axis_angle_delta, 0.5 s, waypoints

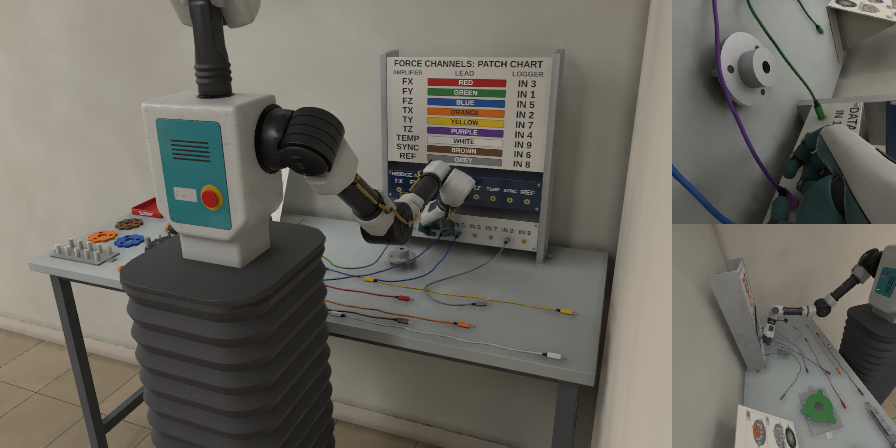R 646 -247 59, 53 -17 -83, 9 99 -14, 9, tips 18 30 106, 18 65 108, 6 43 74, -10 41 65, -21 39 61. Base. Camera -923 -680 736, 84 41 -36, 42 -91 -5

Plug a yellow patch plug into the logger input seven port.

position: -5.4 -5.0 4.1; rotation: 0.20 0.13 -0.97 9.8; thumb: 0.0 0.0 0.0; index: 0.0 0.0 0.0; middle: 0.0 0.0 0.0; ring: 0.0 -0.1 0.0; little: 0.0 0.0 -0.1
base: 0.0 0.0 0.0
